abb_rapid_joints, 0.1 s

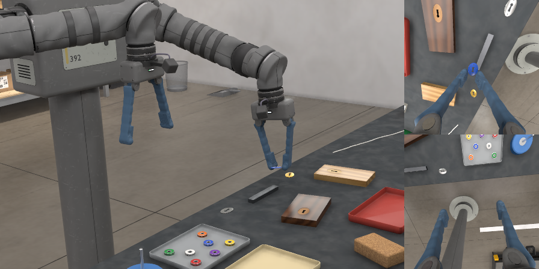R joints 94 37 -87 104 132 -115 96, 509 -146 212, 0 0 -100, 16 -99 0, 124. L joints 63 27 -62 81 99 -120 10, 627 174 71, 11 4 -99, -96 -25 -11, 20. Camera 1543 -986 591, -69 67 -28, 71 71 -4
T_ROB_R: MoveAbsJ [93.5,37.5,-87.4,104.1,132.0,-115.1,95.7], vmax, fine, tool0;
T_ROB_R: g_MoveTo 124.0;
T_ROB_L: MoveAbsJ [63.3,26.8,-62.2,80.5,98.6,-119.7,9.8], vmax, fine, tool0;
T_ROB_L: g_MoveTo 20.2;

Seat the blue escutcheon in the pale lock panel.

T_ROB_L: MoveAbsJ [60.4,30.9,-59.1,84.0,90.7,-115.2,-16.9], vmax, fine, tool0;
T_ROB_L: g_MoveTo 19.7;
